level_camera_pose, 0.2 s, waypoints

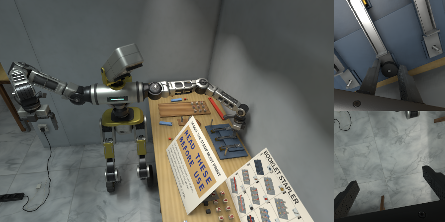R -562 685 700, 0 100 0, 99 0 16, 110. L 483 957 963, 0 100 0, 47 0 88, 31. Base. Camera 1009, 2 63 78, 100 -4 0
R359671425500600500599500516110 L621739491500600500547500588031 B500500500

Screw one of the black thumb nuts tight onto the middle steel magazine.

L621739491500600500540500592040
